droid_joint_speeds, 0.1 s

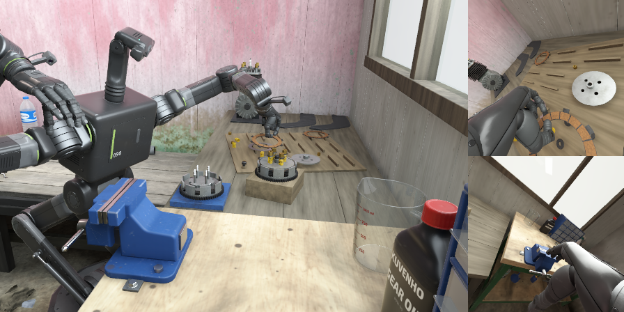R joints 140 90 -52 126 -80 103 -144, 329 -377 303, 34 0 -94, 94 1 34, 96, tips 15 -12 123, 21 106 124, 4 106 125, -13 107 122, -28 104 102. L joints 142 59 -118 107 80 -114 127, 486 406 98, 0 1 -100, -1 -100 -1, 7, tips 17 -31 107, 18 -61 107, 7 -45 64, -10 -43 57, -22 -42 52. Torso joints 125. Base. Camera 1056 -906 541, -46 82 -34, 87 50 2

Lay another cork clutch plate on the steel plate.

[0.01, -0.01, 0.01, -0.01, 0.00, 0.02, 0.00, 0.00, 0.000, 0.000, 0.000, 0.000, 0.000, 0.000, 0.000, 0.000, 0.000, 0.000, 0.000, 0.000, 0.000, 0.000, 0.000, 0.27, -0.50, -0.17, 0.30, 0.33, 0.26, 0.04, 1.00, 0.000, 0.000, 0.000, 0.000, 0.000, 0.000, 0.000, 0.000, 0.000, 0.000, 0.000, 0.000, -0.003, 0.000, -0.010, -0.004, 0.000, 0.000, 0.00]
